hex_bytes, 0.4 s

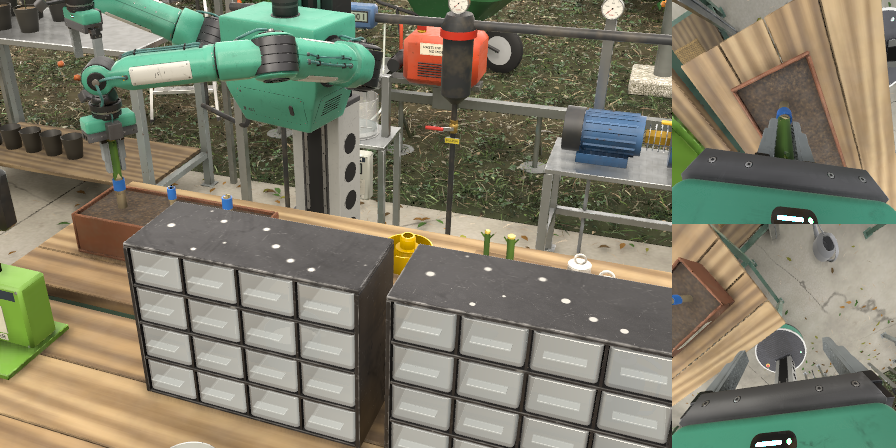R -625 551 1927, 0 100 1, -66 0 75, 110. L -510 715 1629, 0 100 0, 84 0 55, 20. Base. Camera 909, -1 47 88, 100 2 0

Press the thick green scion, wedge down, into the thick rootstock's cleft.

7FB8017FD800800800000801802879800800800D6E800800800
